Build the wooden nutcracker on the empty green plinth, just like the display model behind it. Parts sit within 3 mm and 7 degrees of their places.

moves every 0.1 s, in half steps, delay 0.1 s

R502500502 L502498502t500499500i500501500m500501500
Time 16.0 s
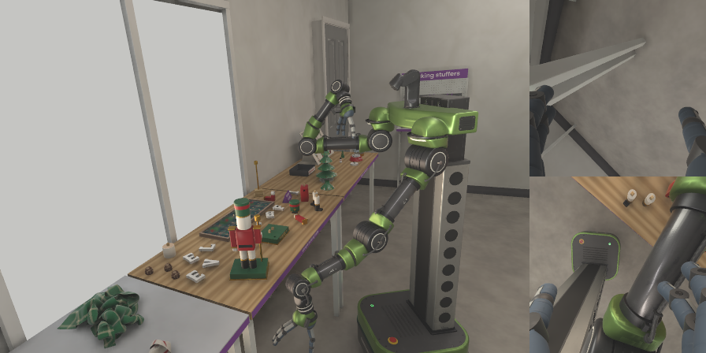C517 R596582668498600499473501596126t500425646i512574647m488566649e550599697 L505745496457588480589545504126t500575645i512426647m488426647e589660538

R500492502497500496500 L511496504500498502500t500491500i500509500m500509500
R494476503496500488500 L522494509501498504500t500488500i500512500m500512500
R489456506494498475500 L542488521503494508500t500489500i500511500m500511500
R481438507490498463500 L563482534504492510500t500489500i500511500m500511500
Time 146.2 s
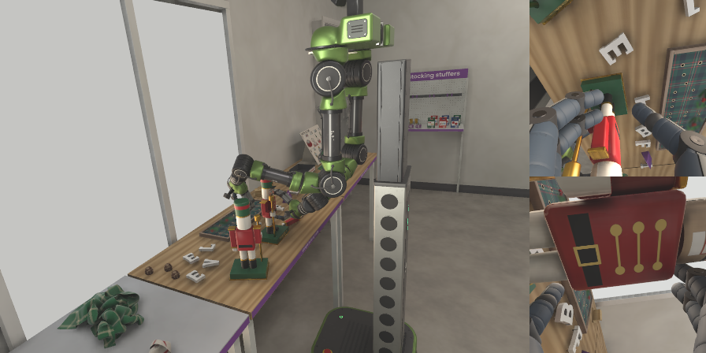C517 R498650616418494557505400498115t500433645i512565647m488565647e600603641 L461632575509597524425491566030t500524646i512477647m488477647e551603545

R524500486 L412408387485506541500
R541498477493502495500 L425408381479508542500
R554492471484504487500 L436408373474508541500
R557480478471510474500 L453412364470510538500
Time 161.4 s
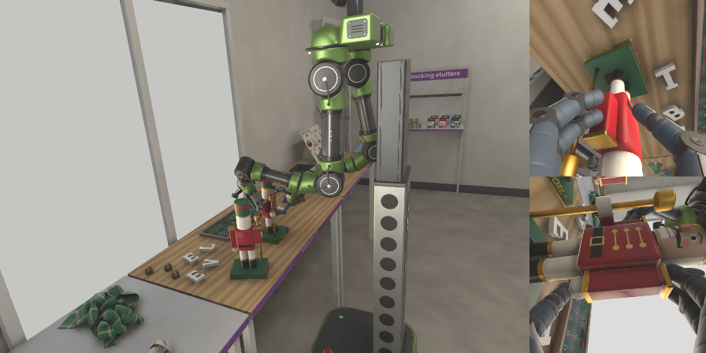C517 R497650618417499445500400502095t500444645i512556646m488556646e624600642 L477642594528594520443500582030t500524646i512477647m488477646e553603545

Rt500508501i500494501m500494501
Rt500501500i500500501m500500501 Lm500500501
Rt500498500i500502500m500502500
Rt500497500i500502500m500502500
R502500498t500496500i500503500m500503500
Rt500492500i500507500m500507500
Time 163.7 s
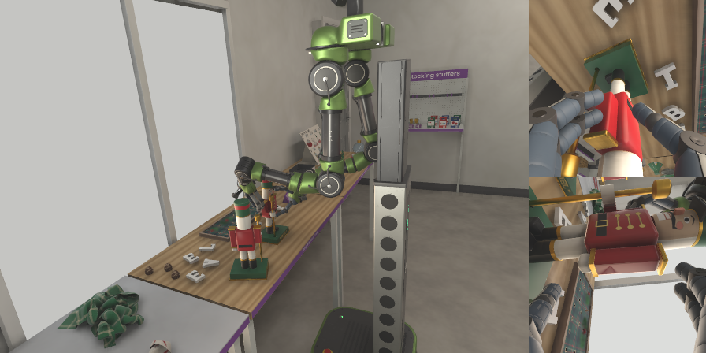C517 R500652626417499444500400502120t500431645i512567647m488568647e624600639 L477642594528594520443500582030t500524646i512477647m488477647e553603545

R492544499
R495532495
hold
hold
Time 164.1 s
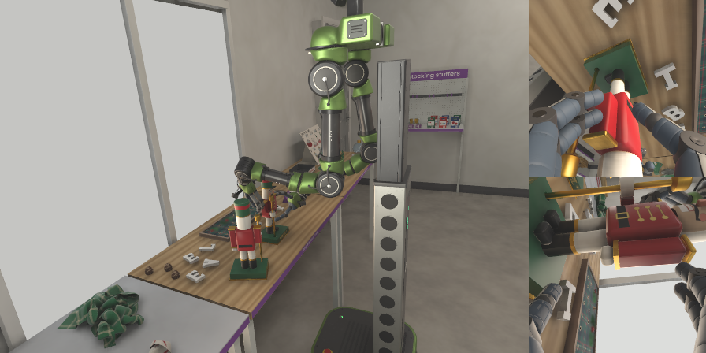C517 R499659626417499445500400502120t500431645i512567647m488568647e620601640 L477642594528594520443500582030t500524646i512477647m488477647e553603545

hold
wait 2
R499500496
R497498492
R496498488
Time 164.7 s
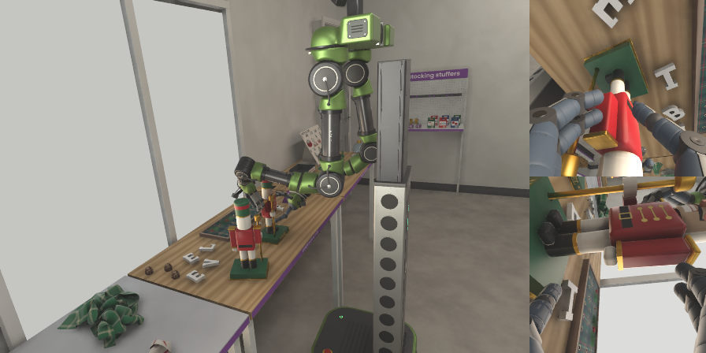C517 R499659626417499445500400502120t500431645i512567647m488568647e619601640 L477642594528594520443500582030t500524646i512477647m488477647e553603545

R496498488
R498500490
R499500492
hold
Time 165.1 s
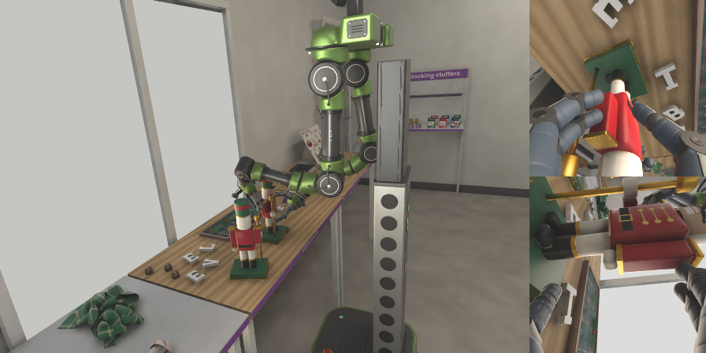C517 R498659624417499445500400502120t500431645i512568647m488568647e619601641 L477642594528594520443500582030t500524646i512477647m488477647e553603545

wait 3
Lm500500499
R504498501
L502498498
R505498507
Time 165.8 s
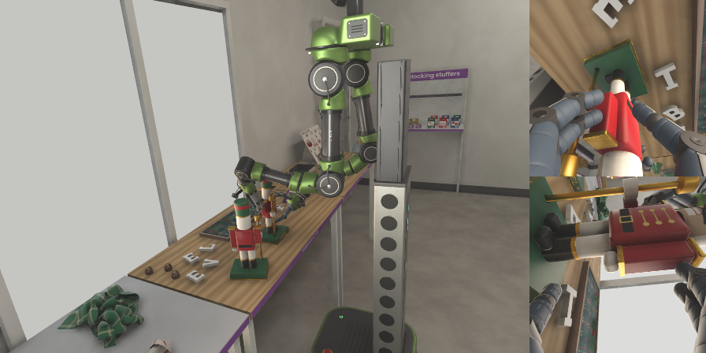C517 R498659624417499445500400502120t500431645i512568647m488568647e619601641 L477642594528594520443500582030t500524646i512477647m488477646e553603545

R508500513 L499498496
R512500520 L499500492
R515496528498502498500 L496500487
R519484543489510494500 L492500477
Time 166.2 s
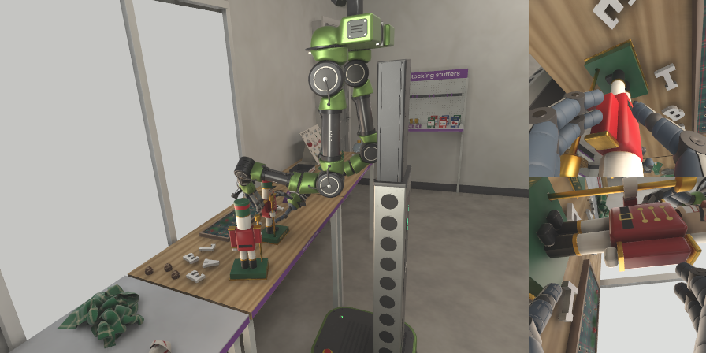C517 R499659626417499445500400502120t500431645i512568647m488568647e619601640 L477642593528594520443500582030t500524646i512477647m488477646e553603545

R526468557476518490500 L486496466
R527454564462532482500 L476482451
R527442566449542476500 L465462439
R525438563442548469500 L454436433
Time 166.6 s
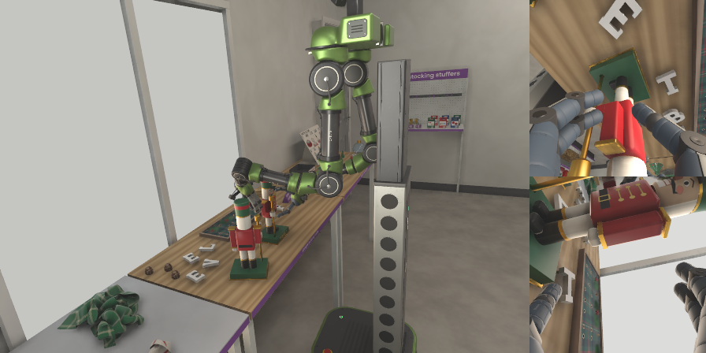C517 R503653637410498457493402519120t500431645i512568647m488568647e624600635 L473640587529594520443500582030t500524646i512477647m488477646e551603545

R522438557438550468500 L446416432
R519440554437550466500 L443400437
R519442552437552464500 L446392442
R517442550439552462500 L454394455
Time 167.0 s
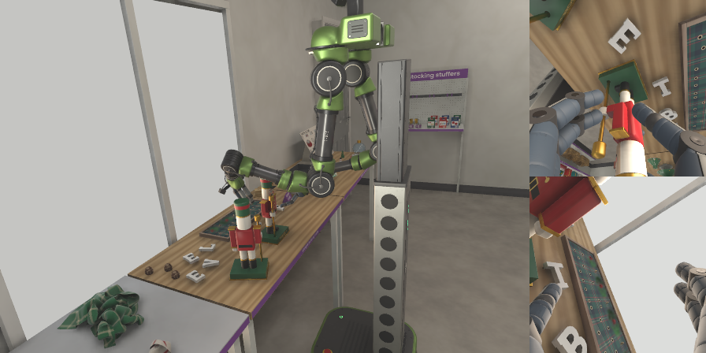C517 R505645645402504479486414549120t500431645i512568647m488568647e630598631 L466628578528594520443499582030t500524646i512477647m488477646e543602546

R518444550439552462500 L466406467
R517444550441552461500 L478428479
R516446548443552461500 L488450488
R516446548445552461500
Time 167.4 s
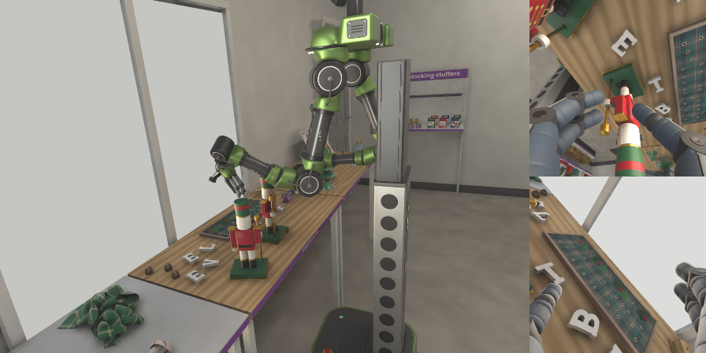C517 R508636654403525505489441580120t500431645i512568647m488568647e635595627 L460613572528594520443500582030t500524646i512477647m488477646e531600545

R516446548445552461500
R514446548447552460500
R515444550447552460500 L502496500
R515444550449554460500
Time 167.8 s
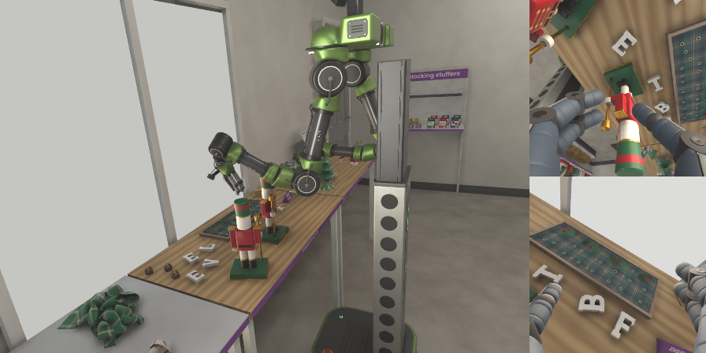C517 R510628662415549520503467594120t500431645i512568647m488568647e634596627 L459612572529594520443500582030t500524646i512477647m488477646e530600545

R515440554449556462500
R516438558451556462500
R516438560453556463500
R516442556458550468500
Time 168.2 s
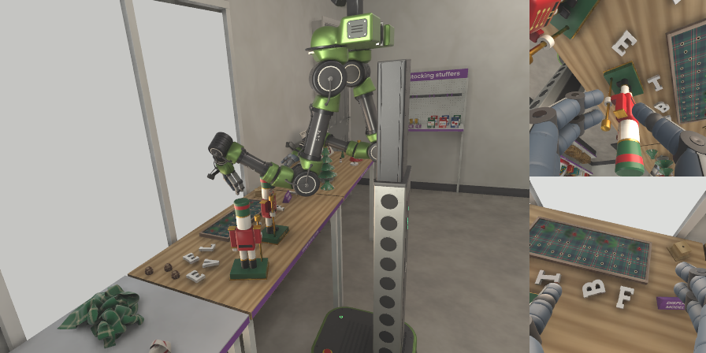C517 R512620670432569526524488596120t500431645i512568647m488568647e628598629 L459611572528594520443500582030t500524646i512477647m488477646e529600545

R515450550467542473500
R512464533477528484500
hold
R505490507495506497500
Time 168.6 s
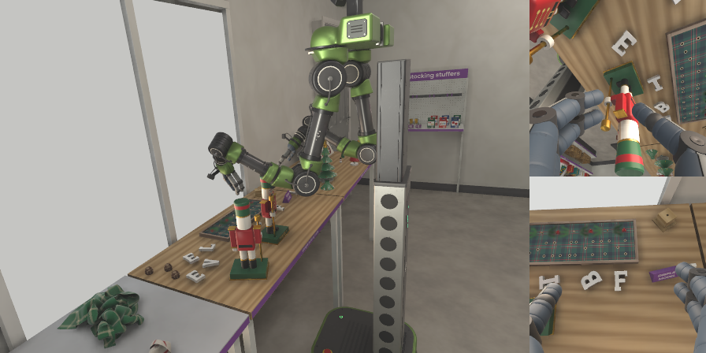C517 R514614677448581525543499590120t500431645i512568647m488568647e617601634 L459612572529594520443500582030t500524646i512477647m488477646e530600545

hold
hold
R502500500
hold
hold
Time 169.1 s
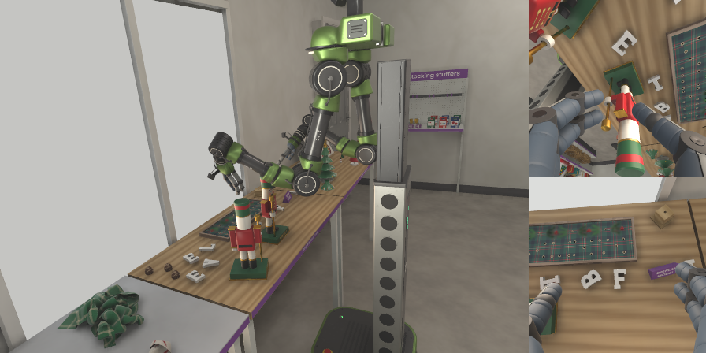C517 R514613678449582525544500590120t500431645i512568647m488568647e616601635 L459612572528594520443500582030t500524646i512477647m488477646e530600545

R502500500
R502502500
hold
R502500500
hold
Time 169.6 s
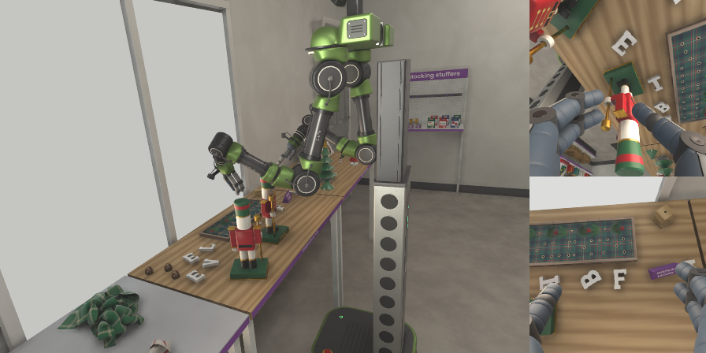C517 R514613678449582525544500590120t500431645i512568647m488568647e616601635 L459612572528594520443500582030t500524646i512477647m488477646e530600545

hold
hold
hold
hold
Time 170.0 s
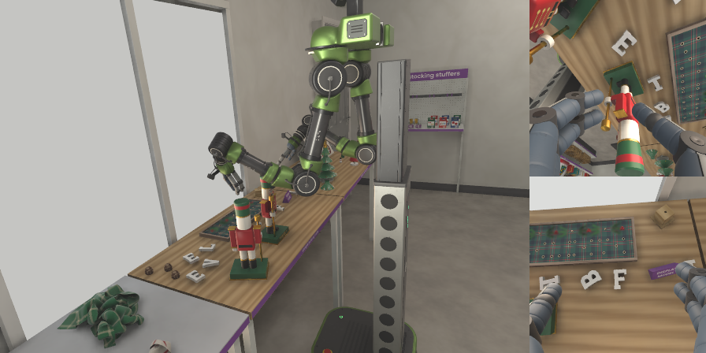C517 R514613678449582525544500590120t500431645i512568647m488568647e616601635 L459612572528594520443500582030t500524646i512477647m488477646e530600545

hold
hold
hold
hold
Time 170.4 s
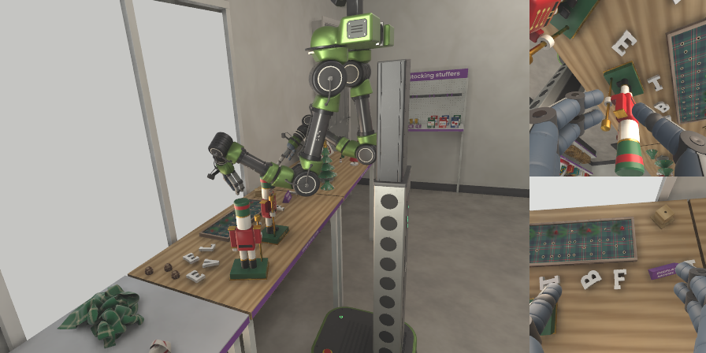C517 R514613678449582525544500590120t500431645i512568647m488568647e616601635 L459612572528594520443500582030t500524646i512477647m488477646e530600545

done
